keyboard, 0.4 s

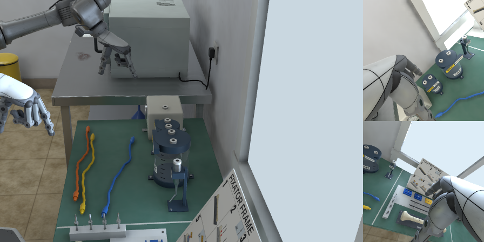R -350 525 905, 0 100 1, 100 0 -10, 74, tips 9 -10 133, 17 112 134, 7 47 80, -11 43 72. L -197 582 1406, 0 100 1, -100 0 10, 73, tips 9 10 133, 17 -111 135, 7 -47 80, -11 -43 72. Base. Camera 919, 2 48 88, 100 -4 0

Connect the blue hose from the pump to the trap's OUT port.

R> d3 w3 L> d2 f2 w2
